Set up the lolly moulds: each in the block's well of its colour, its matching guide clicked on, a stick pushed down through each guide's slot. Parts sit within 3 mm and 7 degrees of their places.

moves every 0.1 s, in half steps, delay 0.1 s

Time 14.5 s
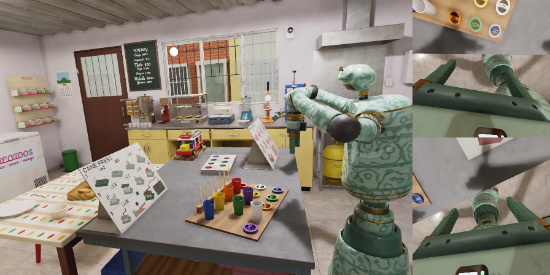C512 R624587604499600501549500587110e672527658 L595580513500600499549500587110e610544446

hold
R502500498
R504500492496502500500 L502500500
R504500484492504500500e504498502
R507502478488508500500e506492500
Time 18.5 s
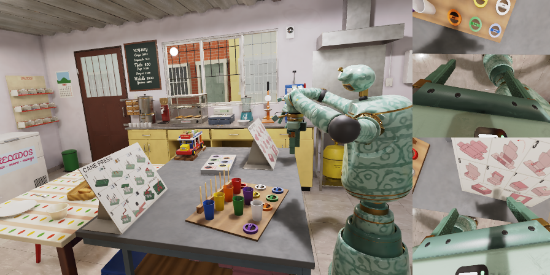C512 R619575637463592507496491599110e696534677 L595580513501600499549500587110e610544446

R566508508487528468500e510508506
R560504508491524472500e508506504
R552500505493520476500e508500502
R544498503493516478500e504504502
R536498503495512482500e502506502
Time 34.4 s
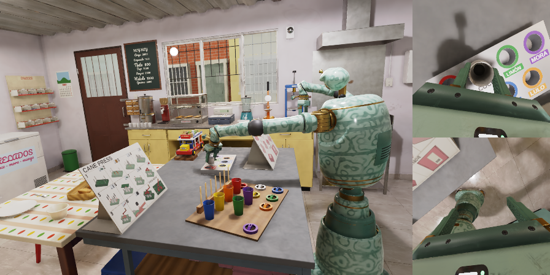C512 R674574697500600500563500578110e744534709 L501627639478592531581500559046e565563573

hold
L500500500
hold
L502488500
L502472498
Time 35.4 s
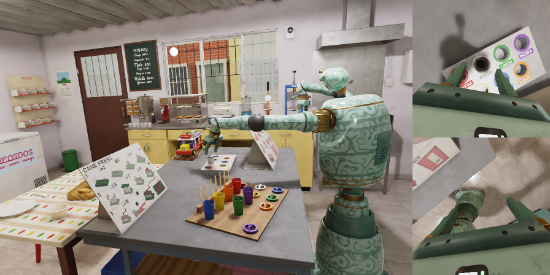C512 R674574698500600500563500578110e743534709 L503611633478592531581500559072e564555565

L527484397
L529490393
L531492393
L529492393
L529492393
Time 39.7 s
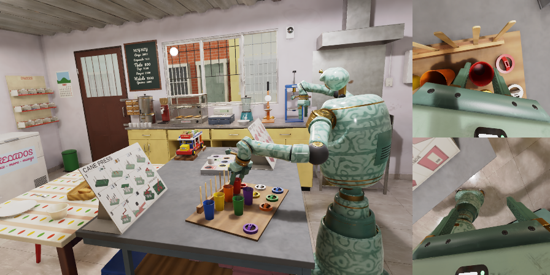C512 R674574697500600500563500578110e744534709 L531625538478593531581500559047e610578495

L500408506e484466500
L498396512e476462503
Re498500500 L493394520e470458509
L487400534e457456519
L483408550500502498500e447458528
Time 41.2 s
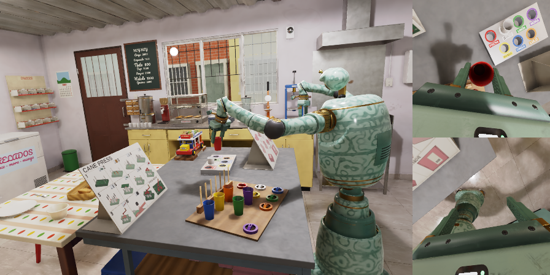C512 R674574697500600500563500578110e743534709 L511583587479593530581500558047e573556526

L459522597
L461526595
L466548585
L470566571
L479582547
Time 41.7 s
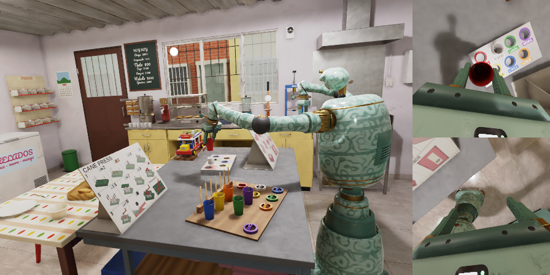C512 R674574697500600500563500578110e744534709 L500591613479593530581500558047e565555551

L487590524
L492574506
L496548498
L500522498
hold
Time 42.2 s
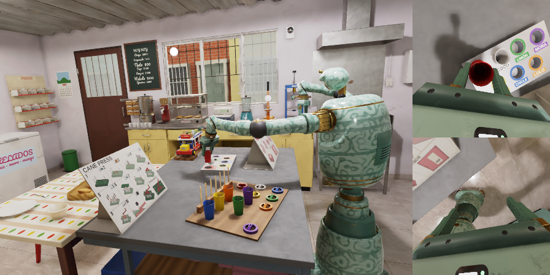C512 R674574697500600500563500578110e744534709 L496611620478593530581500558047e564562558

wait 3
L500498498
hold
L500498498
hold
hold
L502512498
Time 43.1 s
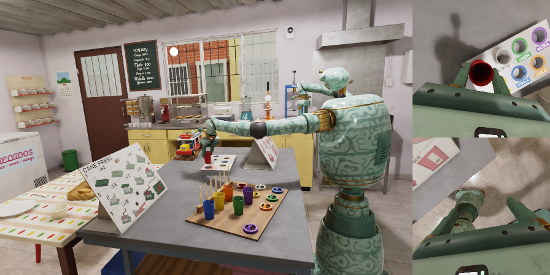C512 R674574697500600500563500578110e744534709 L496612620478593530581500558047e564563558

L502526498
L500540498
L500546500
L500546500
L502540500e500508504
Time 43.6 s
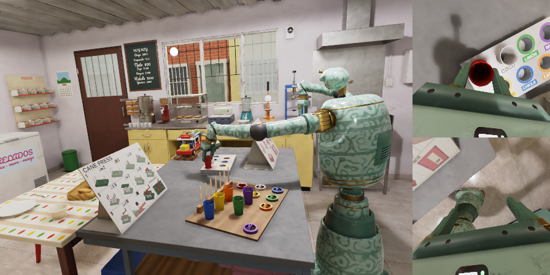C512 R674574697500600500563500578110e744534709 L496620620478593530581500558047e564566558

L502528498
L500516498
hold
hold
L500500498500500500516
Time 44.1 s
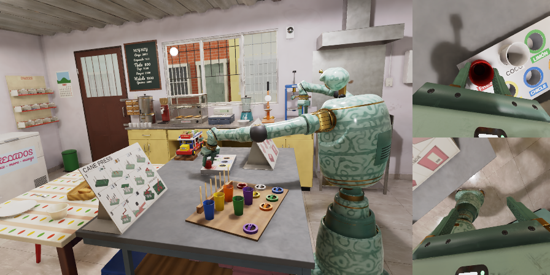C512 R674574697500600500563500578110e744534709 L496627620478593530581500558047e564567559

hold
hold
L502500500
L502496500
L500482500
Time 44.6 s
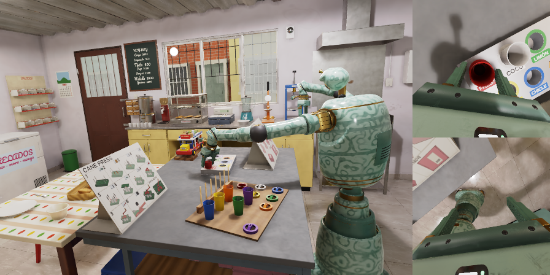C512 R674574697500600500563500578110e743534709 L496628620478593530581500558063e564568558

L500464498
L502436494
L502412488498502500500
L505410464494510502500
L506424438490516504509
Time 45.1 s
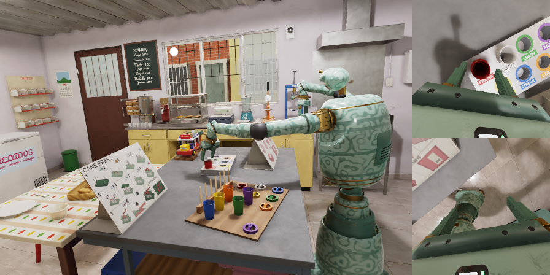C512 R674574697500600500563500578110e743534709 L496614618478593530582501558063e564563556

L506450414486522506500
L509474400482526505500
L509490392480528503500
L509498392482528503500
L509502390482528503500
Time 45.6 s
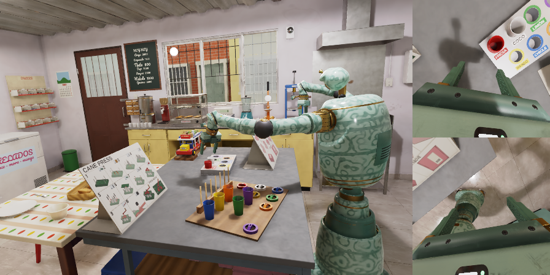C512 R674574697500600500563500578110e743534709 L499602595479596521592511538072e567559541

L509502388480530501500
L509500392482530501500
L509500392482528501500
L509500390482528499500
L511498392482528499500
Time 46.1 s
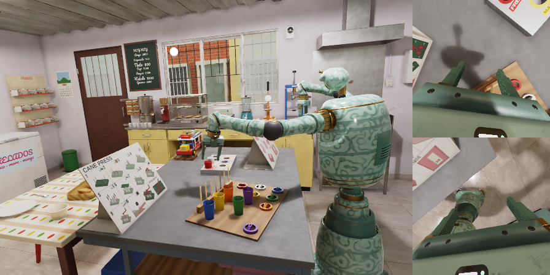C512 R674574697500600500563500578110e744534709 L502602565482598510598517509072e574558525

L509498392482530499500
L509500392482530499500
L509500392482528497500e523504467
L509498392482528497500
L509498392482530495500
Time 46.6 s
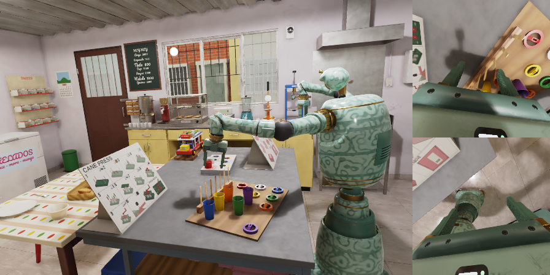C512 R674574697500600500563500578110e744534709 L505602535485599498597514479072e581557514

L509500390482530495500
L509502392482528495500
L509510398484528496500
L506538416486522496500
L506560438490516498500e506512490
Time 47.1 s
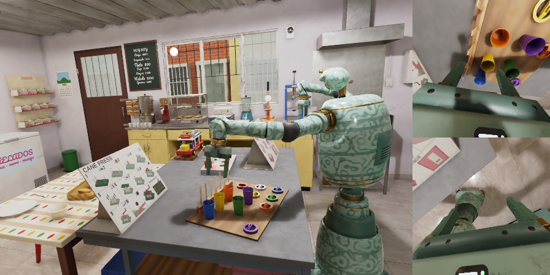C512 R674574697500600500563500578110e744534709 L508603506488598487587504451072e586557509

L503556466494510500500e506514492
L500540490
L500520500
hold
hold
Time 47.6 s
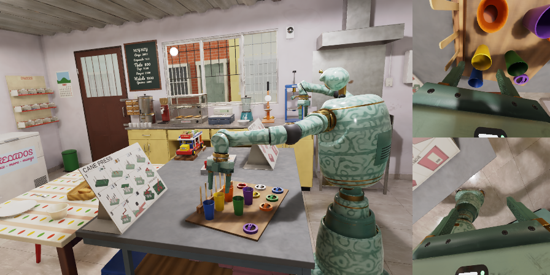C512 R674574697500600500563500578110e744534709 L509615497488598483583500444072e587559508

hold
hold
L502510500
L502520500
L500532500
L500540500
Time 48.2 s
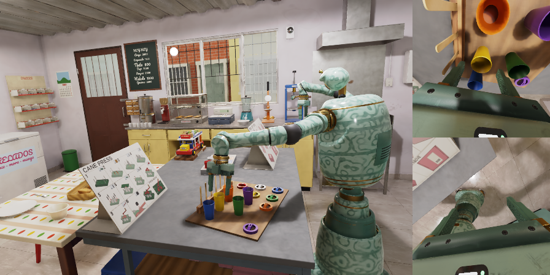C512 R674574697500600500563500578110e743534709 L509619497488598483583500444072e587559508

L500536500
L500524500
L502512498
hold
hold
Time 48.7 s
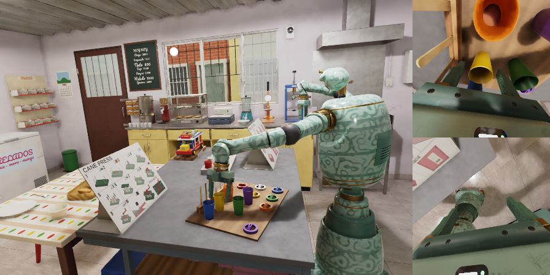C512 R674574697500600500563500578110e743534709 L509626497488598483583500444072e586560509

L500498500500500500472
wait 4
L500500500500500500496
hold
hold
hold
L502484500
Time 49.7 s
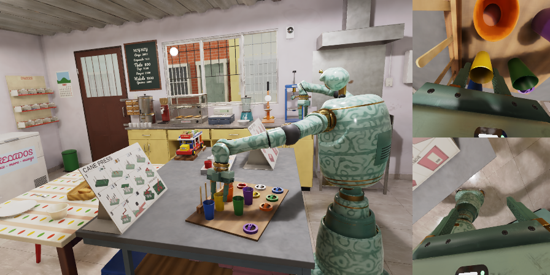C512 R674574697500600500563500578110e743534709 L509626497488598483583500444047e586560509

L502462500
L502434502
L502410510
L503402522
L505402534
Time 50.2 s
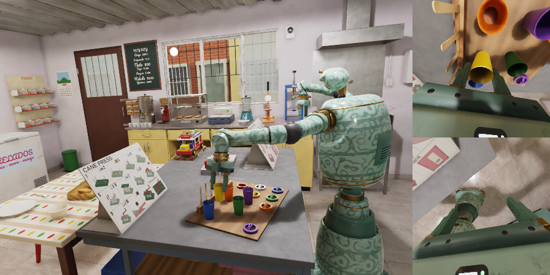C512 R674574697500600500563500578110e743534709 L509612498488598483583501444047e587558507

L508412554500500498500e488494512
L510426574e483498518
L509446590
L509466600
L511484604
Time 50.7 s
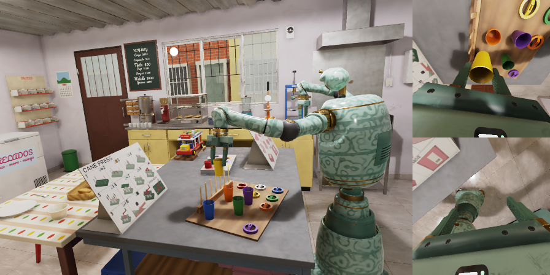C512 R674574697500600500563500578110e743534709 L510590515488598483583500444047e585556510

L513498606
L513506606
L511510608
L511512608
L513510606
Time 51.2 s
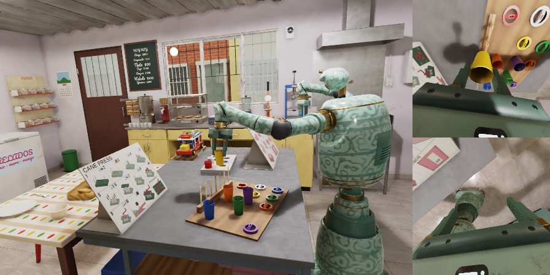C512 R674574697500600500563500578110e743534709 L513590544488598482583500444047e578556518

L513510604
L513510604
L513510606
L511510606e472504569
L511510604500500498500e476500573
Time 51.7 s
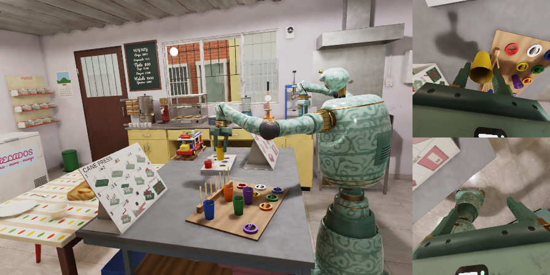C512 R674574697500600500563500578110e743534709 L515593573488598483583500444047e570559533

L511508604
L513510604
L513512604
L511514602
L511522598
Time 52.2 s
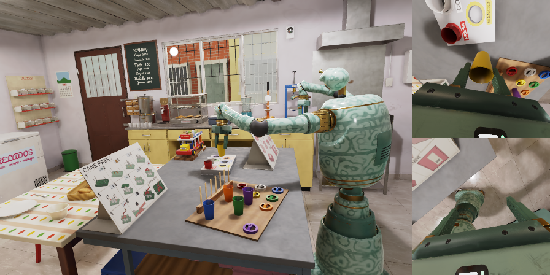C512 R674574697500600500563500578110e743534709 L518596603489598482583499444047e564559555

L510546580
L506568558
L503562528
L500542506
L500520498
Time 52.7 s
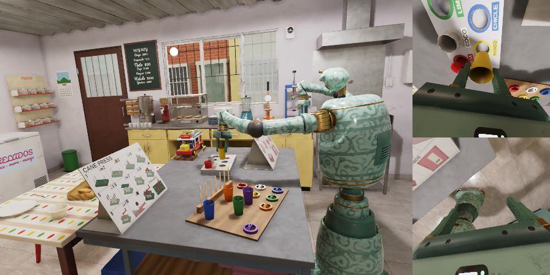C512 R674574698500600500563500578110e743534709 L519609622489598482583499444047e565565572

hold
hold
L500500500
hold
L502500498
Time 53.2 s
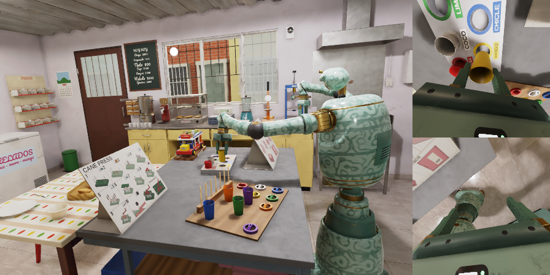C512 R674574697500600500563500578110e744534709 L519612622489598483583500444047e565566572

L502510498502500502500
L500524498
L500538498502500502500
L500546500
L500546500
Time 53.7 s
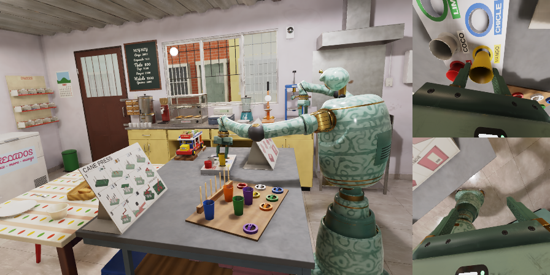C512 R674574697500600500563500578110e744534709 L519619622487598484583502444047e565569570

L500540500
L502528500
L502516500
L502508498
L500502498
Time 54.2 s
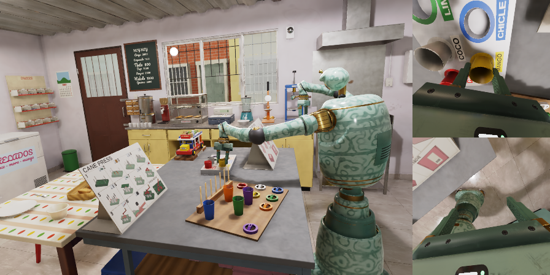C512 R674574697500600500563500578110e743534709 L519627622487598484583502444047e566573570

hold
hold
L500500500
hold
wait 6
L500500500500500500516
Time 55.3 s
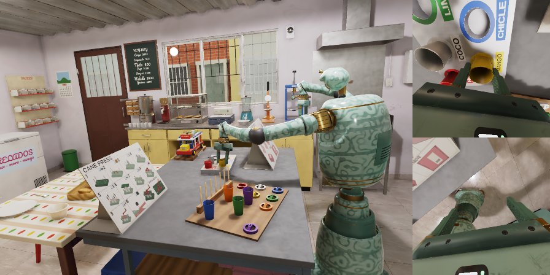C512 R674574697500600500563500578110e743534709 L519627622487598484583502444047e566573571

hold
hold
hold
L502494498
L502482498
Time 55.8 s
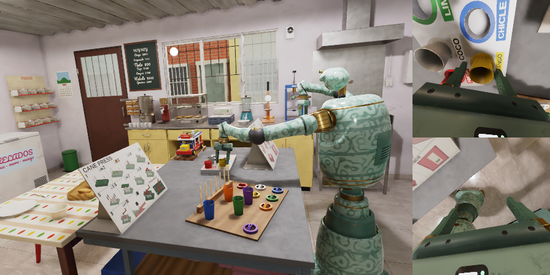C512 R674574697500600500563500578110e743534709 L519627622487598484583502444063e566573571

L500464498502498500500
L502442496504494500500
L506430496508486500509
L510444494514478498500
L512460494518472497500
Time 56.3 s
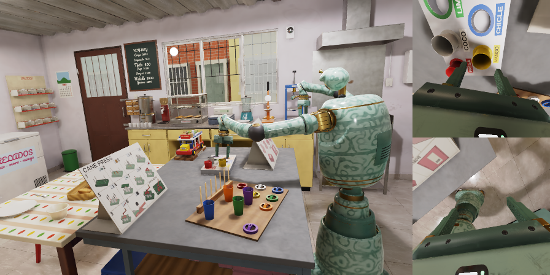C512 R674574697500600500563500578110e743534709 L520614622488599488587505451072e565569568

L510466494520470495500
L510466492520470495500
L512466492518470495500
L512466494518470495500
L512466494518470493500
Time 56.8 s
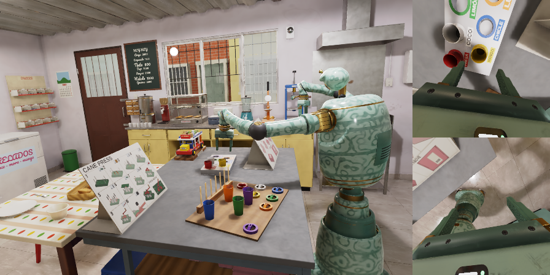C512 R674574697500600500563500578110e743534709 L523605620493600504597508479072e564565559

L512466494518470491500
L512466492518472491500
L512468494516474490500
L508476496510480492500
L504486498506488494500
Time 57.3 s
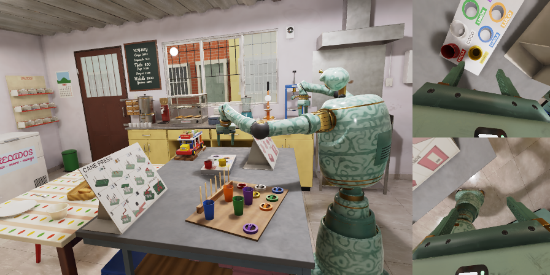C512 R674574697500600500563500578110e743534709 L526596619497598518600502507072e565562551

L502494498
hold
hold
hold
B499502503
B498507509
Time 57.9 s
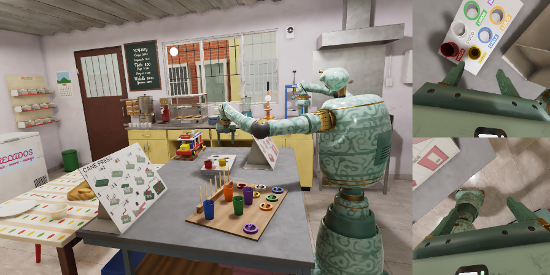C512 R674574697500600500563500578110e743534709 L527595619498598520599500510072e565561549

B495515518
B492522527
B490528535
B488533542
B486537547
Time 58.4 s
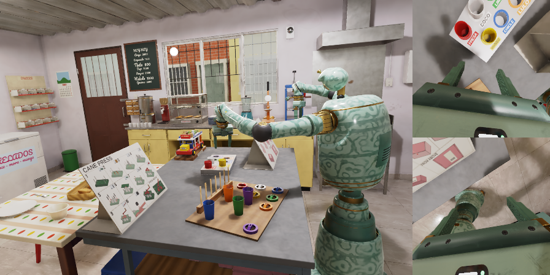C512 R659574687500600500556500583110e728534704 L519595596496598520598500518072e563561530

B484541552
B483543555
B483544556
B483544555
B484542553
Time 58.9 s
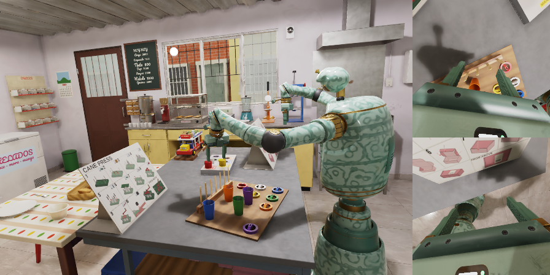C512 R627574655500600500539500592110e691534685 L508595538493598519593500538072e564561483

B485539550
B486536546
B488531540
B491526532
B494519524
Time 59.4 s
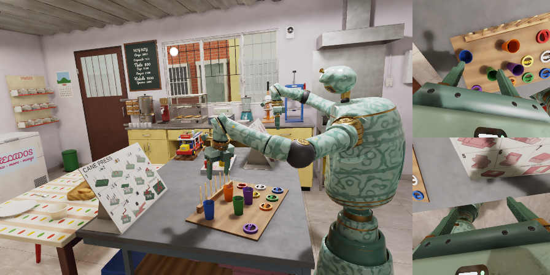C512 R604574620500600500521500598110e661534662 L508595483489598517584500554072e574561440

B496512516
B498505507
hold
hold
hold
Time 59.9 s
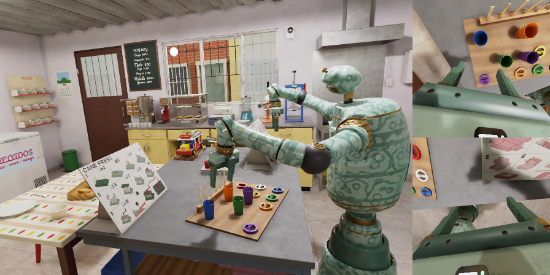C512 R599574610500600500516500599110e654534655 L510595469488598517581500558072e578561428

hold
hold
hold
hold
hold
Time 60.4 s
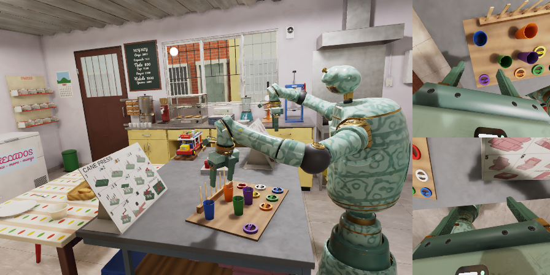C512 R599574610500600500516500599110e654534655 L510595469488598516581500558072e578561428

hold
L494510506500496500500
L484522516500492500500
L471542529500484500500
L459558539500478500500
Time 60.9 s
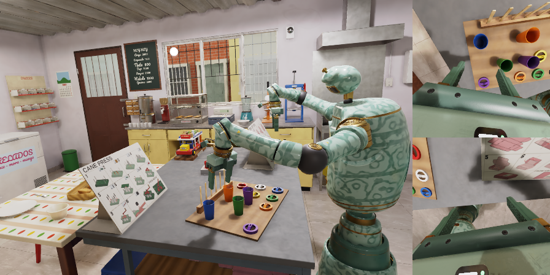C512 R599574610500600500516500599110e654534655 L508599471488598516579500562072e577562430

L455566543500474500500
L457564543500476502500
L467548533500482502500
L479528519502488502500
L492514508
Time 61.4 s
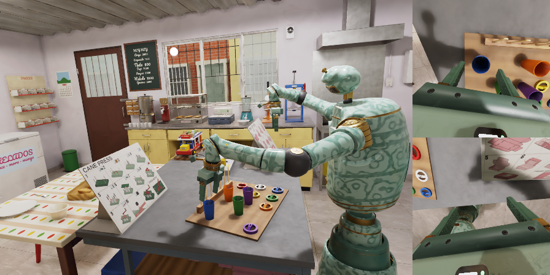C512 R599574610500600500516500599110e654534655 L497614481485598513565500576072e570568442

L498504502500498500500
L500498500
hold
L502500500
L502508500
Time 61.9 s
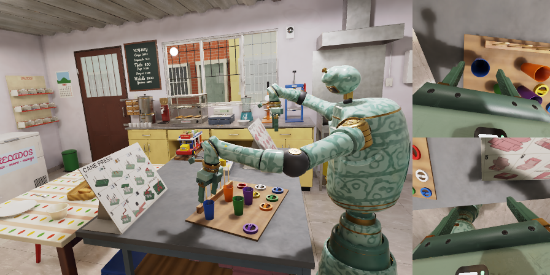C512 R599574610500600500516500599110e654534655 L496615482485598513563500577072e569569443

L502520500
L500534500
L500544500
L500538500
L502526500
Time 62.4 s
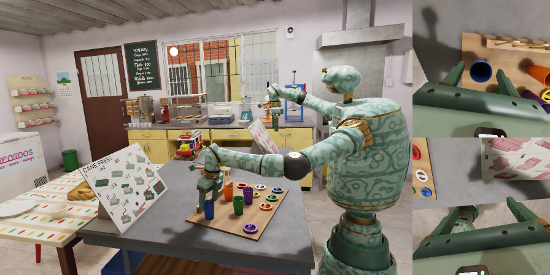C512 R599574610500600500516500599110e654534655 L496624482485598513563500577072e569572444

L502512500
hold
hold
L502498500500500502472
hold
hold
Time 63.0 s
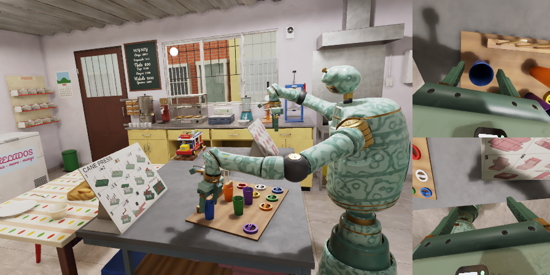C512 R599574610500600500516500599110e654534655 L496626482484598513563500577066e570574443

hold
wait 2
L500482500
L500462500
L502432500
L502408500
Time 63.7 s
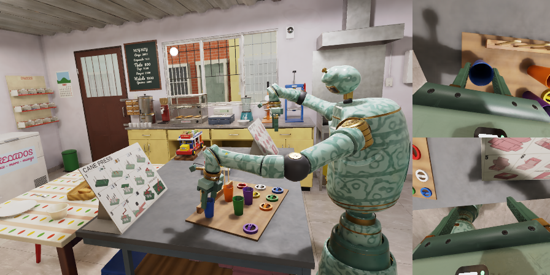C512 R599574610500600500516500599110e654534655 L496622482484598513563500577047e570572443

L506396508
L509398520500500498500
L515406536
L519416547
L517440543
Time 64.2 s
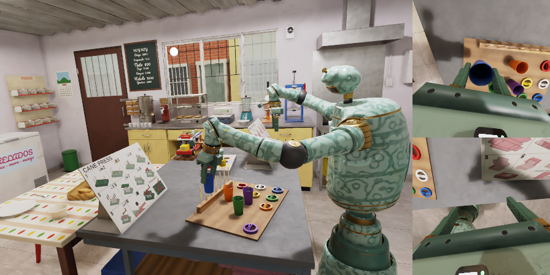C512 R599574610500600500516500599110e654534655 L498596487484598513563500578047e567561445

L513466530
L508486516
hold
L500498500
hold
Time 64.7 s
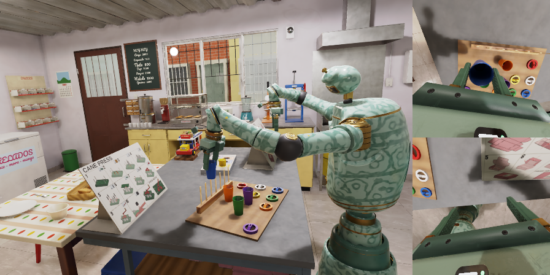C512 R599574610500600500516500599110e654534655 L500587494484598513563500578047e566557449

B500499499
B500493493
B499483484
B499479480
B500486486
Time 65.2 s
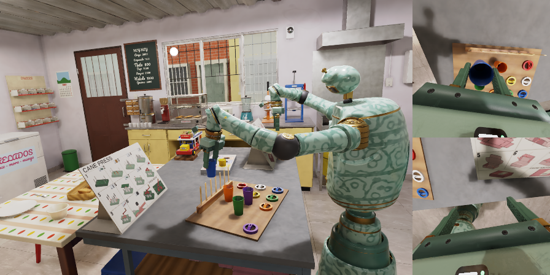C512 R603574617500600500519500598110e658534659 L501588503485598514566499575047e565557455

B501493491
B502490485
B505481470
B507472455
B509464444
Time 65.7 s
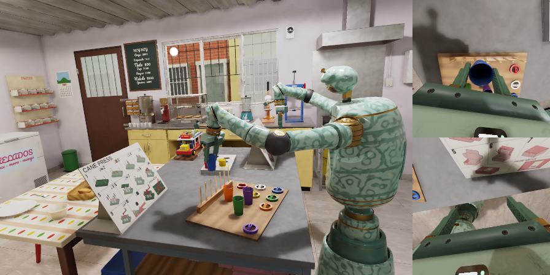C512 R613574630500600501527499596110e670534668 L502588525486598516572499570047e563557471

B510458436
B510456432
B510456431
B510457433
B509461440
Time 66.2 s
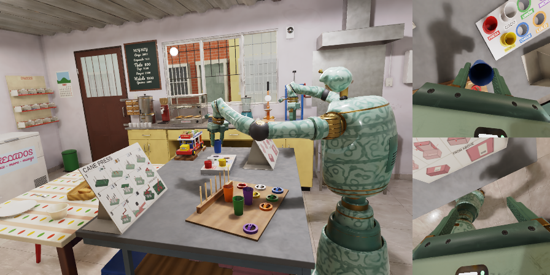C512 R648574669500600500550500586110e711534689 L514587595490598518587500550047e559557524

B507468450
B506476462
B504485476
hold
hold
